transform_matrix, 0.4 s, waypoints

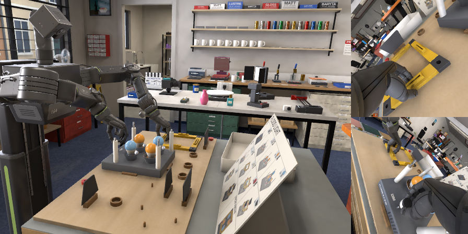R 389 -31 99, 0 -1 -100, 86 50 -1, 19, tips 13 22 104, 19 53 105, 5 54 105, -9 36 47, -18 35 43. L 498 254 24, 0 0 -100, -100 2 0, 20, tips 13 -24 105, 19 -57 105, 4 -57 105, -9 -36 47, -18 -35 43. Base. Camera 859 -964 476, -23 94 -26, 97 25 3
right matrix: -0.503 0.864 -0.003 0.389 0.864 0.503 -0.005 -0.031 -0.003 -0.006 -1.000 0.099; gripper: 0.019; thumb: 0.013 0.022 0.104; index: 0.019 0.053 0.105; middle: 0.005 0.054 0.105; ring: -0.009 0.036 0.047; little: -0.018 0.035 0.043
left matrix: -0.016 -1.000 -0.002 0.498 -1.000 0.016 -0.001 0.254 0.001 0.002 -1.000 0.024; gripper: 0.020; thumb: 0.013 -0.024 0.105; index: 0.019 -0.057 0.105; middle: 0.004 -0.057 0.105; ring: -0.009 -0.036 0.047; little: -0.018 -0.035 0.043
base: 0.000 0.000 0.000

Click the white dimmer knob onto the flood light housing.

right matrix: -0.504 0.864 -0.002 0.388 0.864 0.504 -0.004 -0.031 -0.002 -0.004 -1.000 0.083; gripper: 0.004; thumb: 0.015 0.038 0.099; index: 0.018 0.045 0.102; middle: 0.005 0.046 0.102; ring: -0.009 0.035 0.048; little: -0.018 0.034 0.043
left matrix: -0.015 -1.000 0.000 0.499 -1.000 0.015 0.000 0.255 0.000 0.000 -1.000 0.023; gripper: 0.006; thumb: 0.015 -0.052 0.093; index: 0.018 -0.044 0.102; middle: 0.005 -0.044 0.100; ring: -0.009 -0.035 0.047
